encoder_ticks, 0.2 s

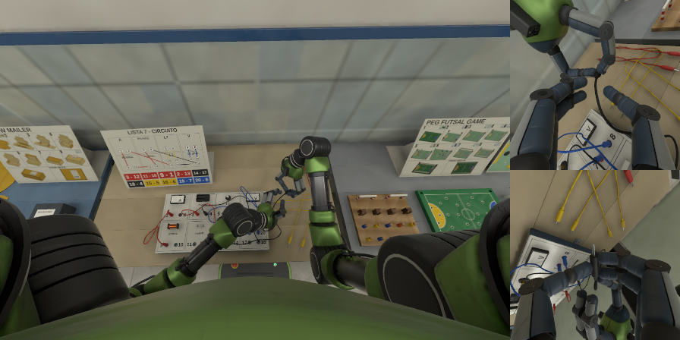R joints -5 0 113 30 -108 159, 380 -132 171, -51 4 -86, -63 -70 34, 7, tips 0 -12 128, 12 12 130, -12 11 130. L joints -48 -23 125 24 -65 47, 352 -94 191, 73 -48 -48, -68 -50 -54, 23, tips 0 21 146, 12 -19 147, -12 -19 147. Torso joints 716. Base. Head 0 62. Camera 95 0 905, 47 0 -88, 0 -100 0
1995,2053,3335,2390,825,3860,7,0,-12,128,12,12,130,-12,11,130,1502,1789,3474,2319,1311,2584,23,0,21,146,12,-19,147,-12,-19,147,716,0,0,2048,2048,2753

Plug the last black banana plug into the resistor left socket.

1995,2053,3334,2391,825,3860,0,0,-7,125,12,8,128,-12,6,127,1509,1814,3443,2333,1315,2567,23,0,21,146,12,-20,147,-12,-20,147,716,0,0,2048,2047,2753
